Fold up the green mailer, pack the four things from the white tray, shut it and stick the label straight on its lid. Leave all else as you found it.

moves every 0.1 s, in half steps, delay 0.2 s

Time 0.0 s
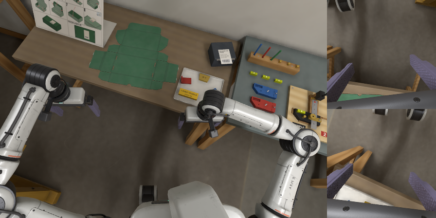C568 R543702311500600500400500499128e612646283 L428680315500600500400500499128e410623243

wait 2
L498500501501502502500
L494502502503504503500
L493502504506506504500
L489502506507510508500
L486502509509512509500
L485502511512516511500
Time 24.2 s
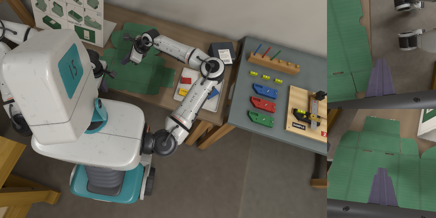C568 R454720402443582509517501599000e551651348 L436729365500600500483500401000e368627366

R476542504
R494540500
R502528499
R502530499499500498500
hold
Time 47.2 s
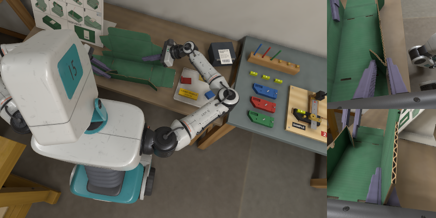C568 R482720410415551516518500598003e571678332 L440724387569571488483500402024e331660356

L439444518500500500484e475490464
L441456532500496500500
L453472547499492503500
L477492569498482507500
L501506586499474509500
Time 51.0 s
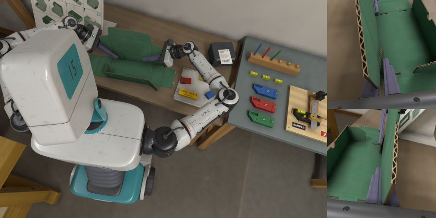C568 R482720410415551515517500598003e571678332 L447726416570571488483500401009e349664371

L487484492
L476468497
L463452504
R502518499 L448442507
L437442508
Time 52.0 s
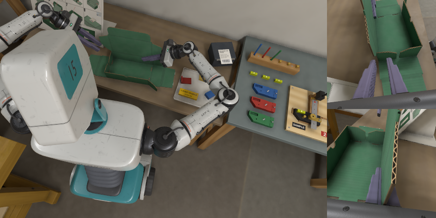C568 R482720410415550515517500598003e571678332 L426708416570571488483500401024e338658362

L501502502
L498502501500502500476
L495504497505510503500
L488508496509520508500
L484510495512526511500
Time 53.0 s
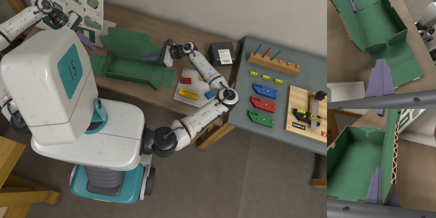C568 R482720410415550515518500598003e571678332 L421710414558579480456510411000e340657364

L480510492514530510500
L481512494514530510500
L481512494514530510500e507486502
L480510492515530512500
L481510494515530512500
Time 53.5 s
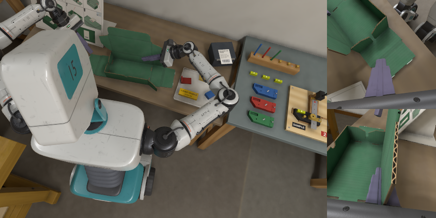C568 R482720410415550515518500598003e571678332 L415713411544587477431516429000e343656366

L481512494514530510500
L480510492514530510500
L480510492514530510500
L481510494514530510500
L481512494514528510500
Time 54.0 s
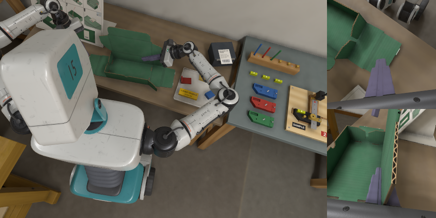C568 R482720410415550515518500598003e571678332 L410716409528594479412516455000e343653365

L480512492514528510500
L483510493513530513500
L485510494513530513500
L488512496514530510500
L489522497514530510500e493494492
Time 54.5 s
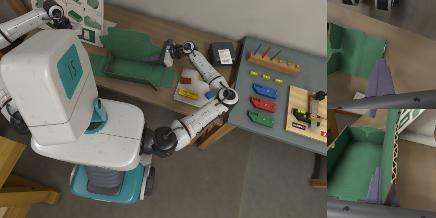C568 R482720410415550515518500598003e571678332 L404718407513598487402510484000e342652364

L489530499514530510500
L492534501513528508500
L496536501511522507500
L500538500506512504500
L500536500
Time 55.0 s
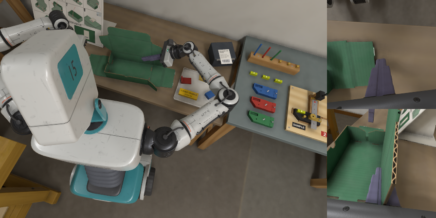C568 R482720410415550515518500598003e571678332 L401726406502600498401502513000e340652363

L501522502
L501508502500500500500
hold
hold
L516502499
L530502496
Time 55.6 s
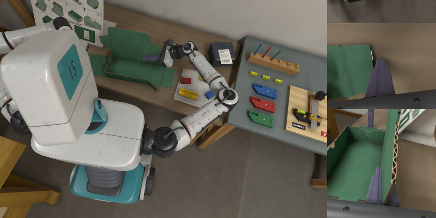C568 R482720410415550515518500598003e571678332 L401731406500600500401500516000e340655363

L527496497
L516488499
L517476501
L519466500
L527462497
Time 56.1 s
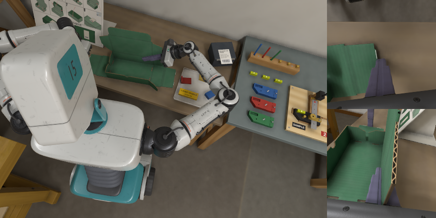C568 R483720410415551515517500598003e571678332 L404730405499600500401499516000e343654365

L528462497e513476502
L505480503
L477504508
L467528509
L474540504
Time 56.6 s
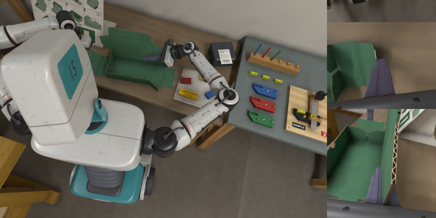C568 R483720410415551515517499598003e571678332 L408722405499600500401499517000e345650365

L486540503499500496500
L498532501497500492500
L511516501497500484500
L521502499496500476500
L520490497496500470500
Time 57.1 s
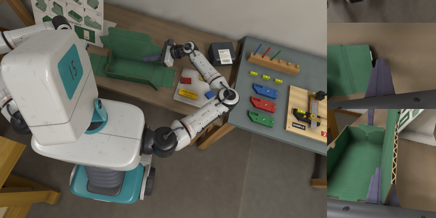C568 R483720410415551515518500598003e571678332 L402731406503600499401503516000e340655363

L514484497495500466500
L512484498494500462500
L515488499492500463500
L515490499492500465500
L516492499495500466500
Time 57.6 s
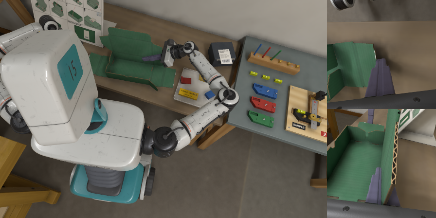C568 R483720410415551515517499598003e571678332 L406728405532595495407532515000e331661356

L521494499497500472500e486510484
L527492497497500480500
L528490495498500488500
L527490493503500495500
L527486493
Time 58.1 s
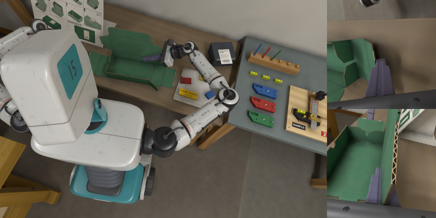C568 R483720410415551515517500598003e571677332 L410725405557582491419557514000e327665351

L525484494504500501500
L521482495505500503500
L517478494505500503500
L519476494505502503500
L521476493503502503500
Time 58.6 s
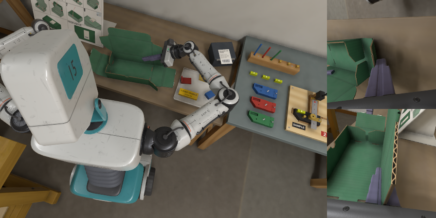C568 R483720410415551515517500599003e571678332 L417721403558581494420558515000e327664352

L525478492503500503500
L529478492504500505540
L540480493503500508540
L548484492502500512540
L546498493504498520540
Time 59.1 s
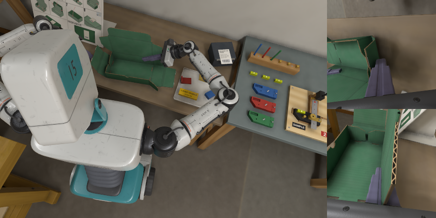C568 R483720410415551514516499599003e571678332 L423714401555584498418554518000e329661354

L544512494504498526534e556458542
L546524493504498524500e563462542
L544534494503498522500e564472540
L532540496504498524500
L516542499504498530500
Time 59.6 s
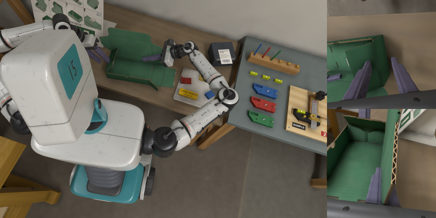C568 R483720410415551514516500599003e571678332 L435715399538593502409537518045e342652364

L501540502505496534500
L493532504506496536500
L487524504506498532500
L487518504504498526462
L491510503
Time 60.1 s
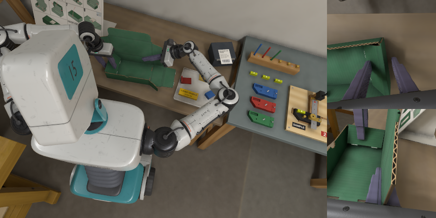C568 R482720410415551515517500599003e571678332 L439724398510599507402509517046e361645373

L495502504500500506500
hold
L492500503
L494502502
L498500501500500506500
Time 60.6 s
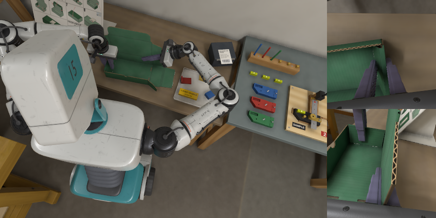C568 R482720410415550516518500598003e571678332 L438725399499600509401498516019e367643374

hold
L501498502
hold
hold
hold
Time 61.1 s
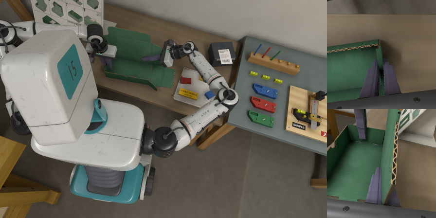C568 R482720410415550515517500598003e571678332 L437724398498600509401496516010e367643374

hold
L503506501500498500500
L503512501499500498500
L503514503499500496500
L503514503499500496500
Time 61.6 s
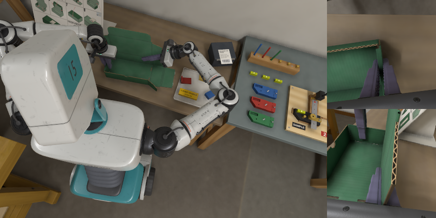C568 R482720410415550515517500599003e571678332 L437725398498600509401497516009e367643374

L503518501499500496500
L503522501498500494500
L503526501498500494500
L503528501498500494514
Le494506500
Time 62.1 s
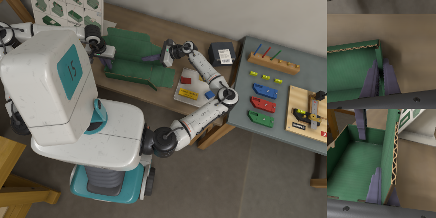C568 R482720410416551515517499598003e571678332 L437726399503600509401501517010e364644374

hold
hold
hold
L501504502
hold
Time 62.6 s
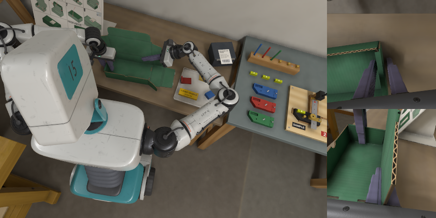C568 R482720410415550515518500598003e571678332 L437729398504600508401502517024e364645374

hold
hold
hold
L501482502
L501460502501500502500
L501444502500500506500
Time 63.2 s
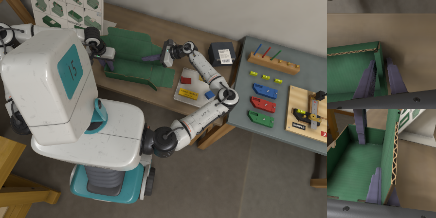C568 R482720410415550515518499598003e571678332 L437729398505600508401503517024e363646374

L500440500500500506500
L500444500499500504500
L501454502500498506500
L503472501503498514500
L504488501505498521476e553472501
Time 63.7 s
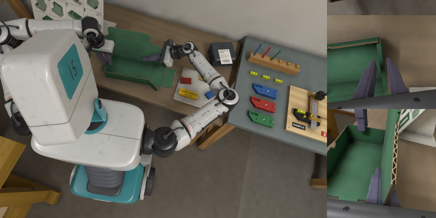C568 R482720410415550515518499598003e571678332 L437715398501600509401500517024e365640372

L504500501503498522500
L505504503503498516500
L501506502
L501504502
L500514500498500501500
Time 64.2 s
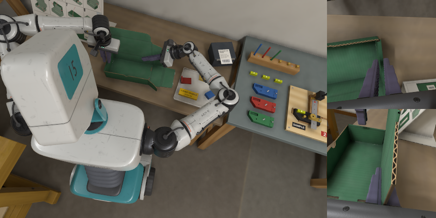C568 R482720410415550516518500598003e571678332 L438711398485598511402483514001e376634372

L500526500
L501530502
L501530502
L501532502
L501540502
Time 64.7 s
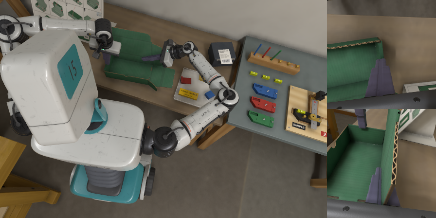C568 R482720410415551515518500598003e571678332 L438715398484598511403483514000e377636373

L499540503
L499542503
hold
hold
L503514501
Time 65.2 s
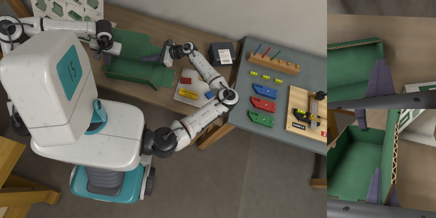C568 R482720410416551516518499598003e571678332 L438716398484598511403482514000e377637374

L506488500499500496500
L516472499498500488500e484486491
L524466496497500478500
R497518499498496501500 L528480495495500472500
R489518499498494501500 L530492494491500467500
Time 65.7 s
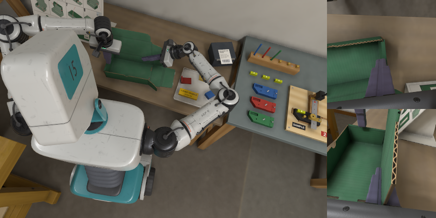C568 R482720410415550516518499598003e571678332 L440712398489599510402488514000e377635373

R484516501499492503500 L532500496490498465500
R481516500499492503527 L532502496490498465500
R487516500499494503500 L532506494491500467500
L532510494491500467500
L536518494491498467500
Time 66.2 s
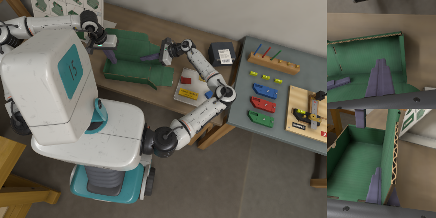C568 R479720410415551511512500599003e569678335 L449710396520598502403520513000e365641373

R501516497 L540528495492498469500
R525498498 L544550494493500473500e485546507
R553488495e518490479 L543568496494500477500e495546510
R574484494 L533566497497500484500e497544509
R586482492 L520556497499500490500e501538508
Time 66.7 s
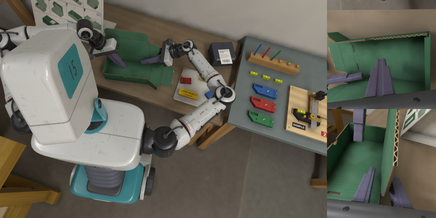C568 R483721409414550510511500599030e569679335 L459719394547588496412547510000e357653374

R590480491500498500500 L510546499e499526504
R586482492499498498478 L502538499e503516503
R565482499497506492500 L498526501
R543486509496514487500 L498526501
R522492514494518481500
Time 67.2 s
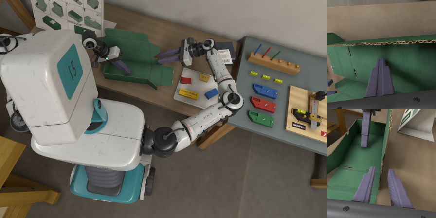C568 R506716407415551510512500599030e574676327 L464730394554584495416554510000e357661375

R506494519492522477500
R498496520492524475500
R496496518492524477500
R494498519492524477500
R492506520492524477500
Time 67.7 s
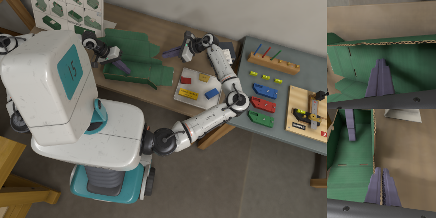C568 R509713411430568522531502595005e576669324 L464730394554584495416554509000e357661375

R483526518494518483500
R477548514497510491500
R476560510499504496500
R479556507499502498500
R487536504
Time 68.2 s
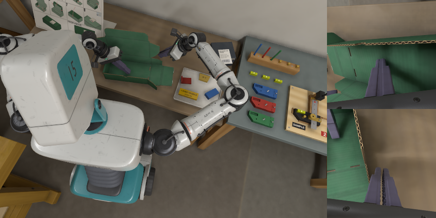C568 R505720415445579528546500589005e574663328 L464730394554584495416554509000e357661375

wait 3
R501502502
hold
R501504504
Re500496500
hold
